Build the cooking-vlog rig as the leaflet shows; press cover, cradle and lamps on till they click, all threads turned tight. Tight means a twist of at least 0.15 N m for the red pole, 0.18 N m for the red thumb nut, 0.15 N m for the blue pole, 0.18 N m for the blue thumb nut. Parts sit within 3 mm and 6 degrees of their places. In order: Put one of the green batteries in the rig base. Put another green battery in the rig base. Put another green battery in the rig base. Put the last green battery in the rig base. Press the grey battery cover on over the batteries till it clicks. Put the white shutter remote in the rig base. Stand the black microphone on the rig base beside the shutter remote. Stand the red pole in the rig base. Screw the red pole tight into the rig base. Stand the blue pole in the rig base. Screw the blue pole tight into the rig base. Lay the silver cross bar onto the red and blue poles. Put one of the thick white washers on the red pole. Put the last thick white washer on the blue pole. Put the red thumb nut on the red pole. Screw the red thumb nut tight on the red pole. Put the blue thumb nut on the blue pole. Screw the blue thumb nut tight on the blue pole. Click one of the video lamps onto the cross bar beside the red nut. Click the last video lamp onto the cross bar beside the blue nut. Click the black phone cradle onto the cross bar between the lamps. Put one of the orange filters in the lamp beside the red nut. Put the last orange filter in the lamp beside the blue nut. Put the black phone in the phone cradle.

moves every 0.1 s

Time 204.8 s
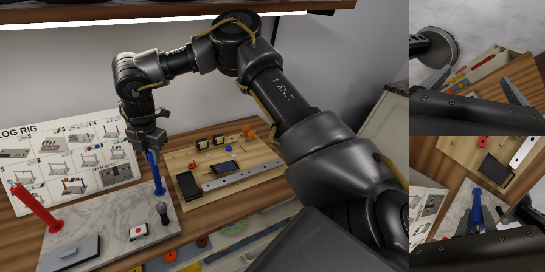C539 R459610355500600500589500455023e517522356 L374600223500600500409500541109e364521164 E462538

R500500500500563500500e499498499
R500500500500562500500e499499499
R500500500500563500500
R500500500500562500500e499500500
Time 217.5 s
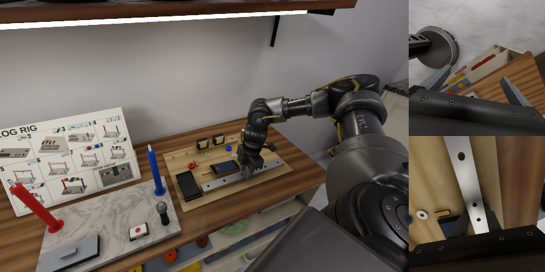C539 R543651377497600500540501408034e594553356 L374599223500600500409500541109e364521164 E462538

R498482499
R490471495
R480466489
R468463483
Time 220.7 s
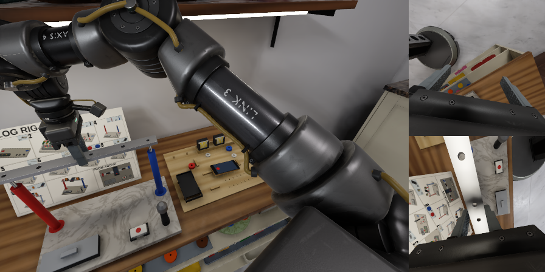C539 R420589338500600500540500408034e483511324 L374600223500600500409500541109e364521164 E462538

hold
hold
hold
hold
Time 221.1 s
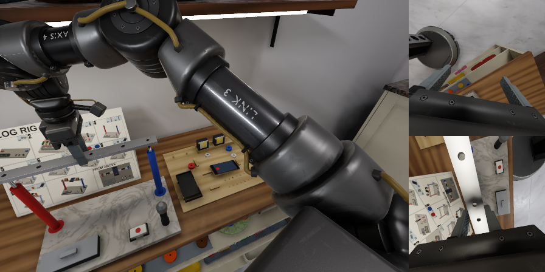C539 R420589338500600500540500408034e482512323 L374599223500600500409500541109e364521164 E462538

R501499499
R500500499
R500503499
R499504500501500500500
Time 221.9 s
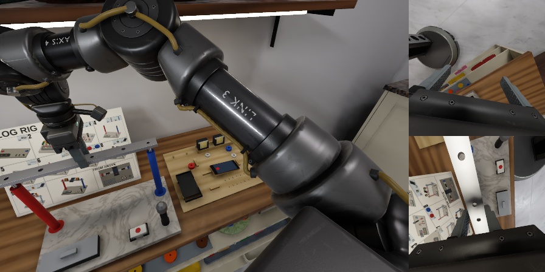C539 R420592338500600501540501408034e482513324 L374599223500600500409500541109e364521164 E462538

R500505500
R500505500
R501505500
R501506500
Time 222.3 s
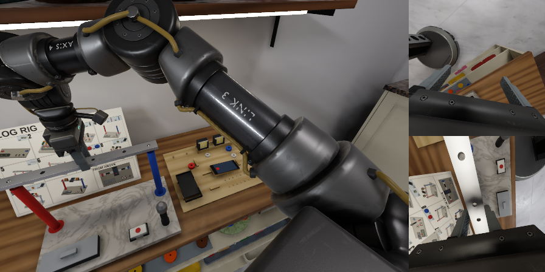C539 R420594338500600501540501408034e482514325 L374599223500600500409500541109e364521164 E462538

R501505500
R500505500
R500504500
R500504500
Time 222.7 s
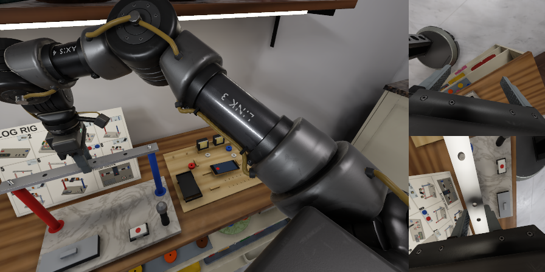C539 R420597338500600501540501408034e482516326 L374599223500600500409500541109e364521164 E462538

R501503500
hold
hold
R500500500
R500500500500500500510
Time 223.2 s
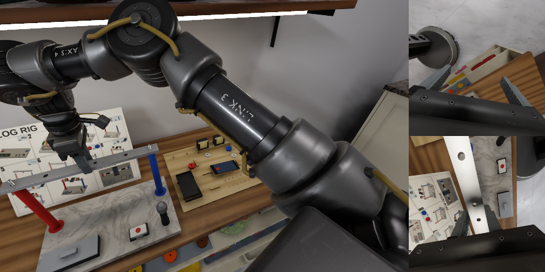C539 R420597338500600501540501408034e482516327 L374599223500600500409500541109e364521164 E462538

R500500500500500500506
hold
hold
R501499500
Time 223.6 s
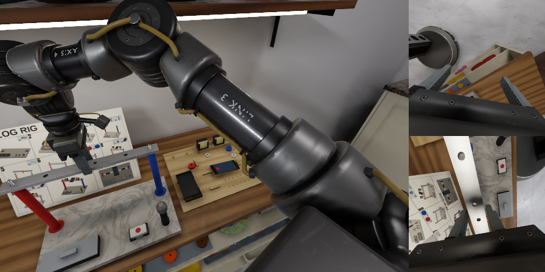C539 R420597338500600501540501408040e482516326 L374599223500600500409500541109e364521164 E462538

hold
hold
hold
R500490499
R503481499499501499500
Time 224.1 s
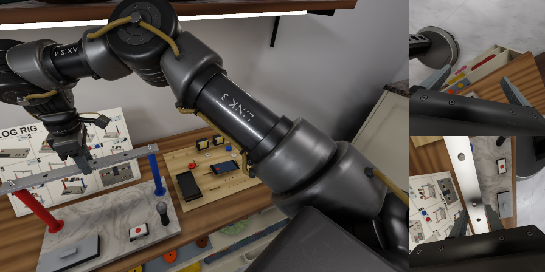C539 R420596338500600501540501408040e482516326 L374599223500600500409500541109e364521164 E462538

R519477500499506499500
R537480502500511500500e537477523
R552482504500515500500e552472531
R557483504500516500494e555474529
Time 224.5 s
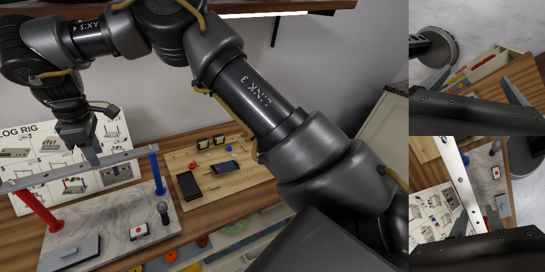C539 R429589338500600500531500405040e493508333 L374600223500600500409500541109e364521164 E462538

R558484503499516500500e555478526
R556485503499516500500e555478520
R556488505499517499500e555482517
R556493510500517499500e552490517
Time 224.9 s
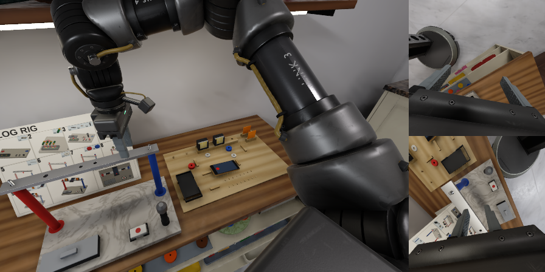C539 R450584340500600500511500401034e514499341 L374600223500600500409500541109e364521164 E462538

R555502518500516498500e548500520
R551511525499514498500e543507520
R545520531499512497500e535513519
R538525535500510497500e528517518
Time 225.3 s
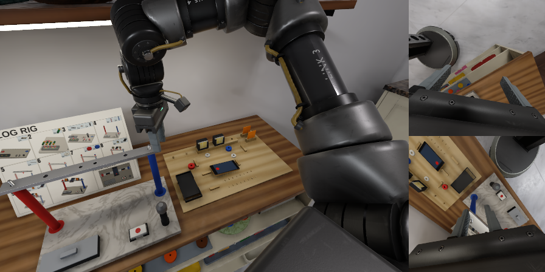C539 R471586348502600499489499401034e531501349 L374600223500600500409500541109e364521164 E462538

R536528537500510497500e524519517
R534528537500510498500e523519516
R535529537500510498500e522520514
R534529538501509497500e519520513
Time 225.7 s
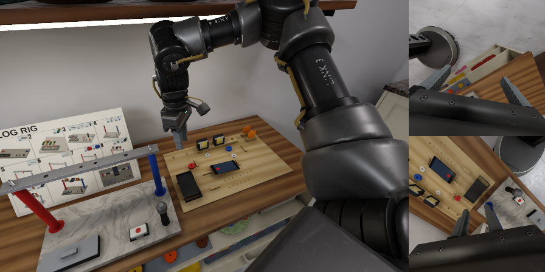C539 R485597363505600498476500403034e540509355 L374600223500600500409500541109e364521164 E462538

R533531538501510497500
R528532537501510498500
R524537537501510499500
R519539537501509501500
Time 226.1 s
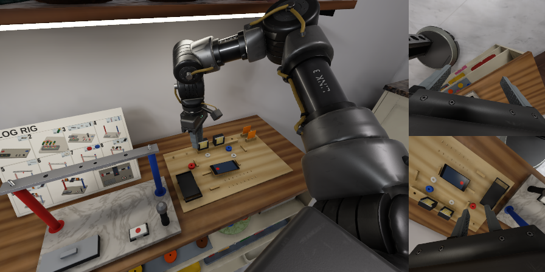C539 R496609377507600498463501407034e546518360 L374600223500600500409500541109e364521164 E462538

R515542536501509502500
R511544536502509503500e506537512
R509545536502509503500e504543512
R507545535502509503500e501542510
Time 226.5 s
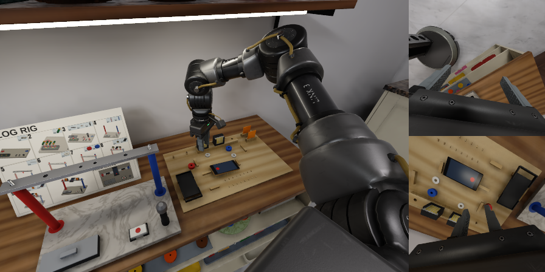C539 R501626391504600499452501412034e547532365 L374599223500600500409500541109e364521164 E462538

R507545536501509503500e497542508
R507544534501508503500e493541506
R506538529501507502500e491535504
R504530523501505502500
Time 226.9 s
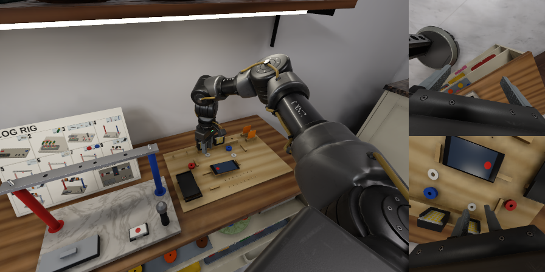C539 R504643404501600499443500418034e545547367 L374599223500600500409500541109e364521164 E462538

R501516513501503501500
hold
hold
hold
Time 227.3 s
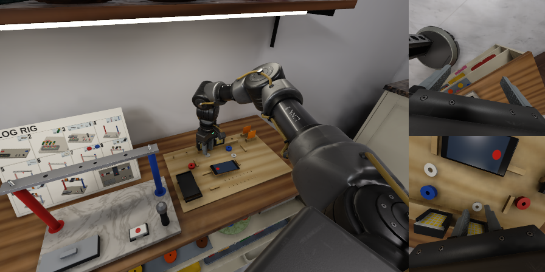C539 R504647407501600500441500420034e543551367 L374600223500600500409500541109e364521164 E462538

R500500500
R500504500500500501504
R500511500
R500516500
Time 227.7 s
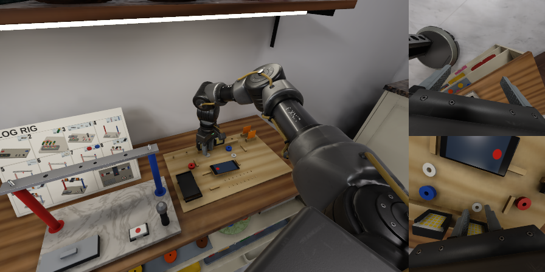C539 R504649407500600500441500420038e543552367 L374600223500600500409500541109e364521164 E462538

R499515500
R499510500
hold
hold
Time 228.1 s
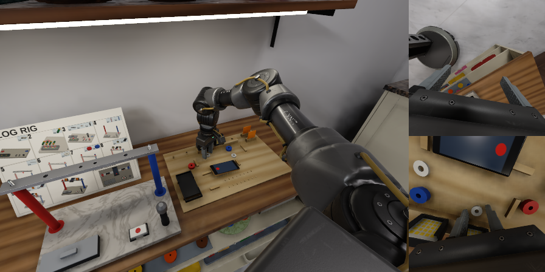C539 R504653407500600500441500420038e542555367 L374600223500600500409500541109e364521164 E462538

hold
R501500500501500500480
hold
hold
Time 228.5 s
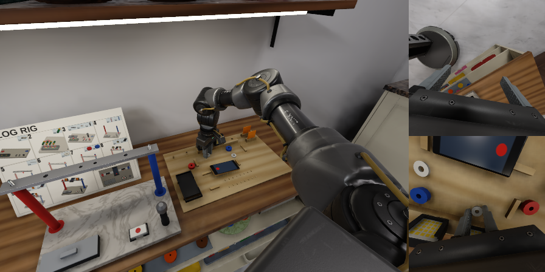C539 R504653407500600501441500420023e543555367 L374600223500600500409500541109e364521164 E462538

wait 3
R500500499500500500493
hold
R500500500500500500504
hold
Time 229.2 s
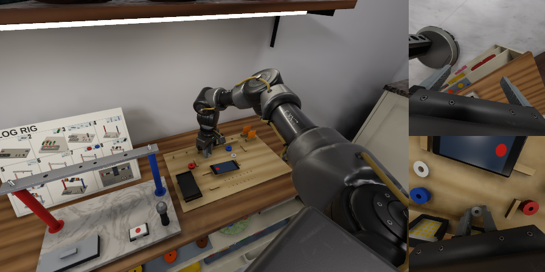C539 R504653407500600501441500420023e543555367 L374600223500600500409500541109e364521164 E462538

hold
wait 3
R500491500
R499481499
R497470494500500501500
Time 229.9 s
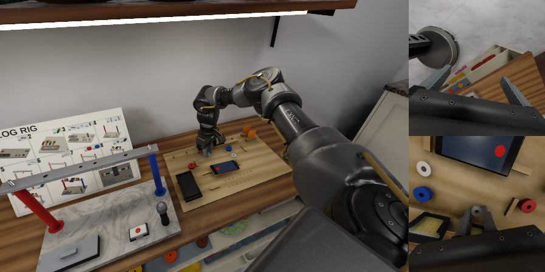C539 R504650407500600501441500420023e544553367 L374600223500600500409500541109e364521164 E462538

R495464486501500501500
R491460474501499502500
R488458465502499502500e520471497
R486458459502498502500e518472496
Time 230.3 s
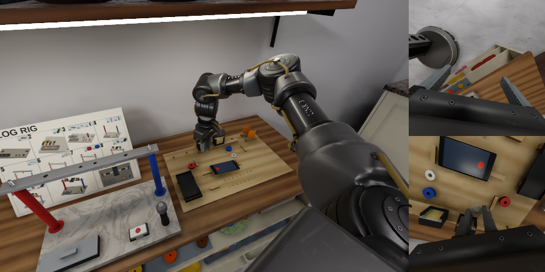C539 R501636399497600503441501419023e551544367 L374600223500600500409500541109e364521164 E462538

R486457458502498502500e515473495
R485457458502498502500e511474494
R483457459502499502500e504469493
R481458461502499501500e495464491
